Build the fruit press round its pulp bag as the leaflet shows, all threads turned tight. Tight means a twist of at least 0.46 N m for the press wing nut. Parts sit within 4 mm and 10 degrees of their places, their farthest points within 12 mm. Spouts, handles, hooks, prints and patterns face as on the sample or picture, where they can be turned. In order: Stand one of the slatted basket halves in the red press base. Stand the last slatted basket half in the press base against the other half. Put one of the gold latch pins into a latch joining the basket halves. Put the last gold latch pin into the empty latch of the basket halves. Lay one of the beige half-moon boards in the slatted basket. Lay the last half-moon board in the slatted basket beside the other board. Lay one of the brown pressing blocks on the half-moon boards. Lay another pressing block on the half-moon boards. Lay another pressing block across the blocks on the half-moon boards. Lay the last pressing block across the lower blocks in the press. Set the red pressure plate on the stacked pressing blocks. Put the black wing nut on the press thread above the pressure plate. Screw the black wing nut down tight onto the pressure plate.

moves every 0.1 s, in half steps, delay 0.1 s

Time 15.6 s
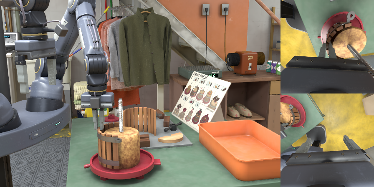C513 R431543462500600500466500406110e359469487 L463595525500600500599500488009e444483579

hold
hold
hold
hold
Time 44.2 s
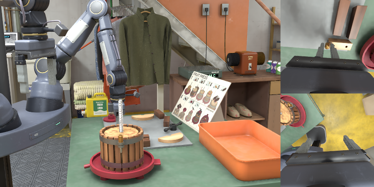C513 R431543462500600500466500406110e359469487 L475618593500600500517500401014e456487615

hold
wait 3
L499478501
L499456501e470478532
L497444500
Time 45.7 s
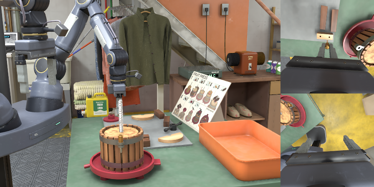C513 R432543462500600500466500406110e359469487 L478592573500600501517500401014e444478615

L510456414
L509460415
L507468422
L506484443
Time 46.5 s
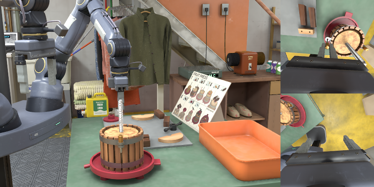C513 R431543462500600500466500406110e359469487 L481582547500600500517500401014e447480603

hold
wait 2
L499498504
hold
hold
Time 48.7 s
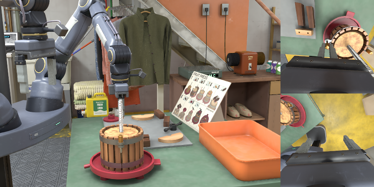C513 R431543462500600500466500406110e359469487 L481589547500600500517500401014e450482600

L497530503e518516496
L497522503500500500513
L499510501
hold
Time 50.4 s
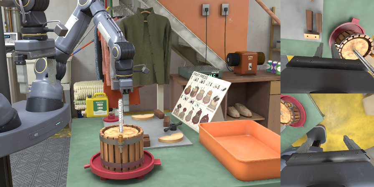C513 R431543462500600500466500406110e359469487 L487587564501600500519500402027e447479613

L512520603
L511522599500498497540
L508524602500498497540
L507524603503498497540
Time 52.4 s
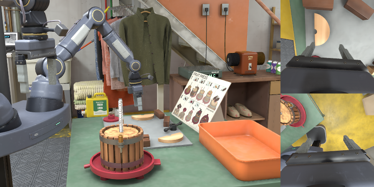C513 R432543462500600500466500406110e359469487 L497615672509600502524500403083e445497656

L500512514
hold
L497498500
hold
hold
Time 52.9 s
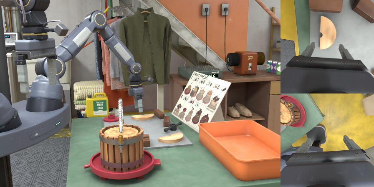C513 R432543462500600500466500406110e359469487 L497618675509600502524500403083e446499657

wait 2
L497496497
hold
L497498497
hold
L499498499
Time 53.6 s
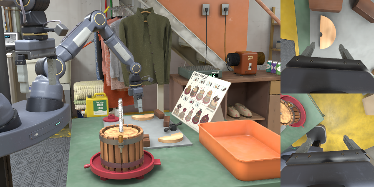C513 R432543462500600500466500406110e359469487 L497618674509600502524500403083e446499657

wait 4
L500512500500500497500
L501528501
L499538501500500497500
L499542501e513530516
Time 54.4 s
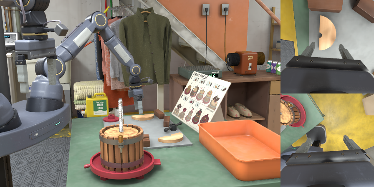C513 R432543462500600500466500406110e359469487 L498623674511599502524500403083e448502658

L497534500
L497522500
L497510500
hold
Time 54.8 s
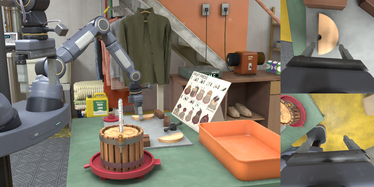C513 R432543462500600500466500406110e359469487 L498629675511599502524500403083e449506660

hold
L499498499500500500496
hold
hold
hold
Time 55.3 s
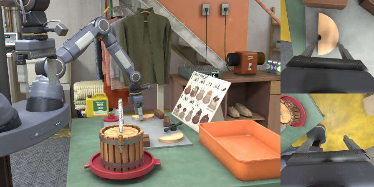C513 R432543462500600500466500406110e359469487 L498629675511599502524500403079e449506660

L499498499500500500496
hold
L499498501501500499496
hold
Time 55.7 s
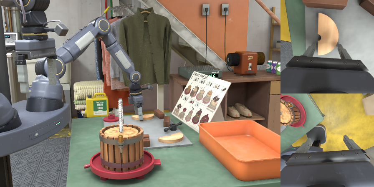C513 R432543462500600500466500406110e359469487 L498629675511599503524500403071e449506660

L499498499500500500496
hold
L499498499500500500496
hold
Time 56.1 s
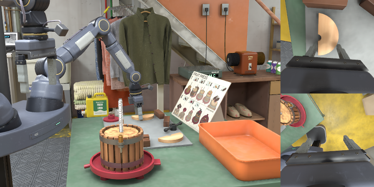C513 R432543462500600500466500406110e359469487 L498629675511599503524500403063e450506660

L497498500500500500496
hold
L497498500500500500496
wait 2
L499480499
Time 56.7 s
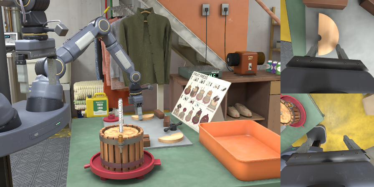C513 R432543462500600500466500406110e359469487 L498629675511599503524500403061e449506660

L497462494
L492454477500510500500
L482456456500520500500
L472458432500528500500
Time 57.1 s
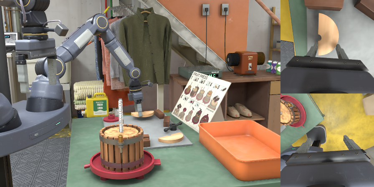C513 R432543462500600500466500406110e359469487 L497622671511599502519500402061e446499657

L465462411500532500500
L462466399499532499500
L462470399499532499500
L462472402500532500500
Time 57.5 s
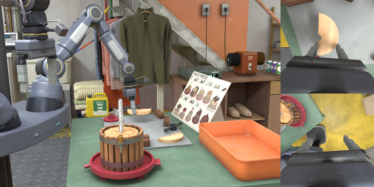C513 R432543462500600500466500406110e359469487 L490614652512599500496500400061e441488649

L459470399499532501500
L458470398499532501500
L459470399500532500500
L461472401500530500500
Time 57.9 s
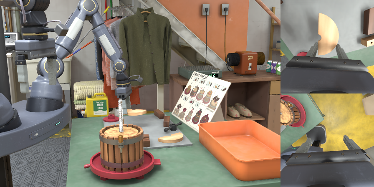C513 R431543462500600500466500406110e359469487 L481608630511599497472500404061e437481640

L461472398500532500500
L461472398499532501500e486484480
L462472402499532501500
L462470402499532499500
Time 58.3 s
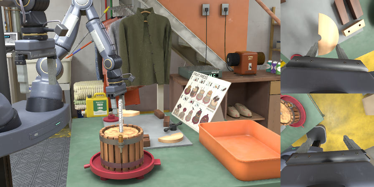C513 R431543462500600500466500406110e359469487 L473602608510599495450500414061e434477635

L461470401499532499500
L459472399499532501500
L462474402499530501500
L461472401500532500500
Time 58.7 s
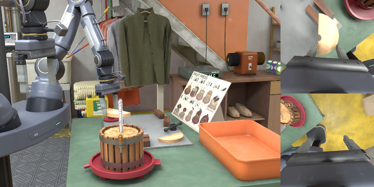C513 R432543462500600500466500406110e359469487 L464595584508599492428500430061e434475629

L461472401500532500500
L462472399499532501500
L468472399497532500500
L481474398497534500500
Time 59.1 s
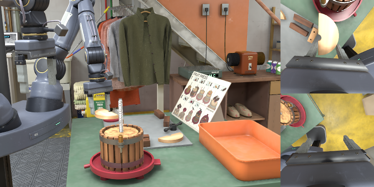C513 R431543462500600500466500406110e359469487 L456589562506599491413500450061e438475620

L496476397500538500500
L523484404500536500500e558532451
L548490412497536500500
L564498428497534500500
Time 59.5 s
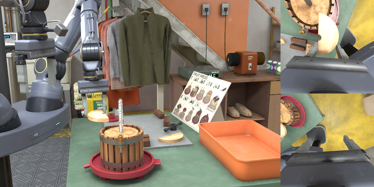C513 R431543462500600500466500406110e359469487 L459586542503599490404500472061e450482609

L569504439499530499500
L552514459499524499500
L533518476499518499500
L511512492
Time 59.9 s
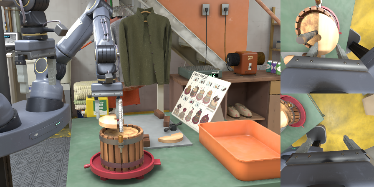C513 R432543462500600500466500406110e358469487 L472588530500599489400499494061e459490603

L503502500
hold
hold
hold
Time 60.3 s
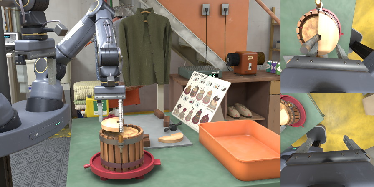C513 R431543462500600500466500406110e358469487 L473589530500599488400500495061e459490602

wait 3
L499500504500502500500
hold
L499498501500500500500
hold
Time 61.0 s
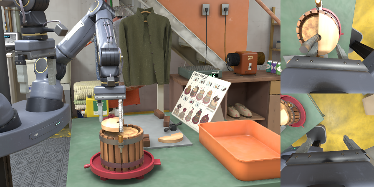C513 R431543462500600500466500406110e359469487 L473589530500599489400500496061e460490603

hold
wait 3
L501512501500502500500
L504526501
L506526503501502499500
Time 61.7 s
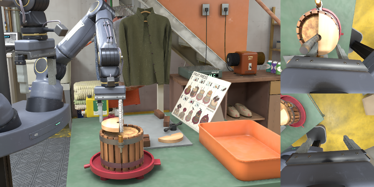C513 R431543462500600500466500406110e359469487 L473592530500599489400500497061e461492601

L503518503501502499513
L499510501500500500500
hold
hold
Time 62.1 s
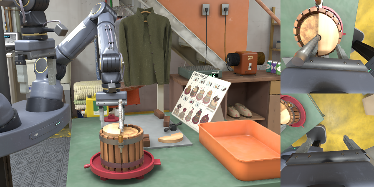C513 R431543462500600500466500406110e359469487 L474595530500599489400500497068e462493600

hold
hold
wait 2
L499482501500502500500
L499466504500504500500
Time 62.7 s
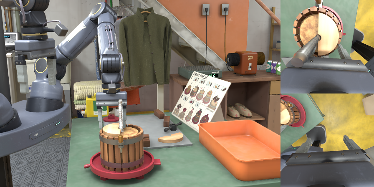C513 R431543462500600500466500406110e359469487 L474592530500599490400500498074e461493601

L501462521501510499500
L506470542504518499500
L521492558506526500500
L538510569506528500500
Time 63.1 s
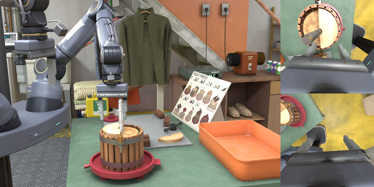C513 R431543462500600500466500406110e359469487 L477589540499600493401500513074e459490608

L556524574506530500500
L566532575507532499509e524532541
L570536571507532499500
L573536568506532497500
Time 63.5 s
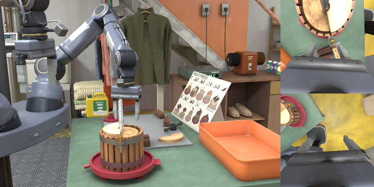C513 R432543462500600500466500406110e359469487 L490595554498600497406499534078e464496617

L575534567507534496500
L575536567507534496500
L576536565506532494500
L578536567506532494500
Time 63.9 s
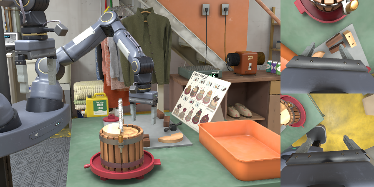C513 R432543462500600500466500406110e358469487 L507603568501600502417500556083e469504623

L575536567506532494500
L573536565506532494500
L571536560504532493500
L563538555503530494500e518548521
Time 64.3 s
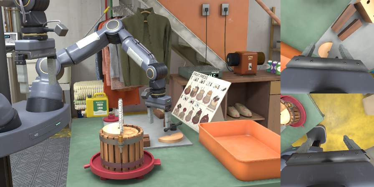C513 R432543462500600500466500406110e358469487 L524611582506600505434500575083e473513627

L544534538504524496500e516542516
L525528523503516497500e511530506
L511514509500508497500
L501502501500502497500
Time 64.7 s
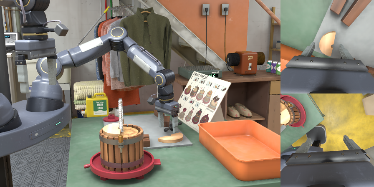C513 R432543462500600500466500406110e358469487 L531618588508600506444500583083e475520629

hold
hold
hold
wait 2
L497498497
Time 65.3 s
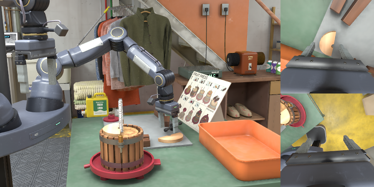C513 R432543462500600500466500406110e358469487 L531618588509599506444500583083e475519629

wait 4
L499498501
hold
hold
hold
L499512501
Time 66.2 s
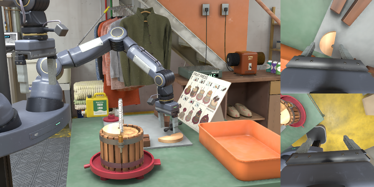C513 R431543462500600500466500406110e358469487 L531618588509599506444500583083e475519629

L499528501500502500500
L499540501
L499542501
L497534500
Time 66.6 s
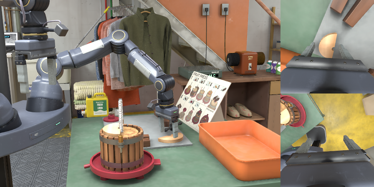C513 R432543462500600500466500406110e358469487 L531625588508599506444500583083e477524628

L497522500
L499510501
L499502501
hold
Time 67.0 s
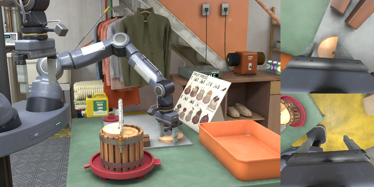C513 R431543462500600500466500406110e358469487 L531629588509599506444500583083e478526628

L497498500500500500496
hold
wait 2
L500498500500500500496
hold
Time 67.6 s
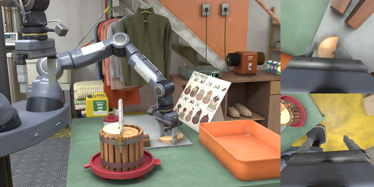C513 R432543462500600500466500406110e358469487 L531629588508599506444500583075e478526628

L497498500500500500496
hold
L499498501500500500496
hold
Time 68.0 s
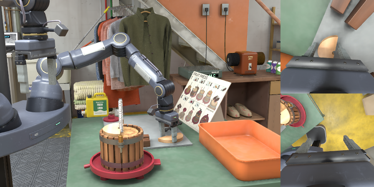C513 R431543462500600500466500406110e358469487 L531629588508599506444500583067e478526628

L500500500500500500496
hold
L497498500500500500496
hold
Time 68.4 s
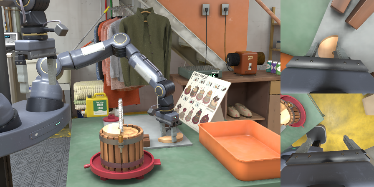C513 R432543462500600500466500406110e358469487 L531629588508600506444500583062e478526628

L497498500501500499496
hold
hold
hold
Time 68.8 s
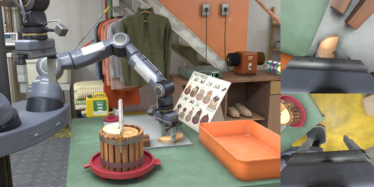C513 R431543462500600500466500406110e358469487 L531629588509599506444499583061e478526627

L499478501
L499458499499498499500
L494440486499488499500
L489432469500478500500
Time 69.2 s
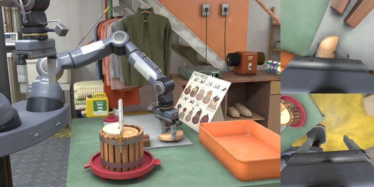C513 R432543462500600500466500406110e358469487 L531623588509599506443500582061e476521628

L483428446500472500500
L478436429500470500500e497472460
L473446419500472500500
L472454415500472500500
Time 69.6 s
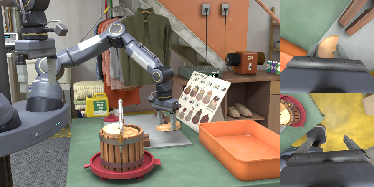C513 R431543462500600500466500406110e359469487 L527609575508599508427500568061e475513619

L472456412500472500500
L472458412500474500500
L472460412500474500500
L473460411500472500500
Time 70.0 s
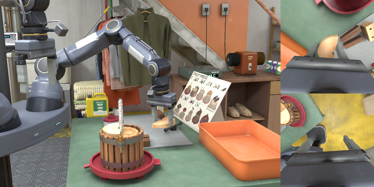C513 R431543462500600500466500406110e358469487 L521600556506599509415500552061e474510606

L472458409500472500500
L469458409500474500500
L465458411500472500500e490506436
L459462416500470500500
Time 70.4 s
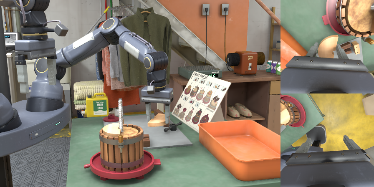C513 R431543462500600500466500406110e358469487 L515591536503599510406500533061e472510591

L448468425500470500500
L434472433499470499500
L425486456499472499500
L424500477499476501500
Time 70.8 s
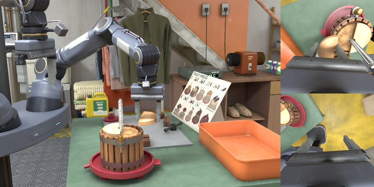C513 R431543462500600500466500406110e358469487 L503584519502599511401501510061e467506581

L441512491499480501500
L466518497500486500500
L486512500500492500500
hold
